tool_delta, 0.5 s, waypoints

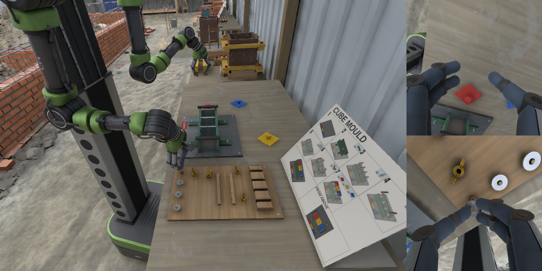R -124 583 593, -1 100 -3, -51 -3 -86, 6, tips 0 -13 144, 12 11 146, -12 9 146. L -41 487 1288, 0 100 0, 97 0 25, 39, tips 0 29 145, 12 -27 147, -12 -28 147. Base. Camera 1500, -3 60 80, 100 6 0

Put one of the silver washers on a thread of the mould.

R501489478500500499494t500505499i500495498m500495498 L500500500t500501500i500500500m500500500 B500500500
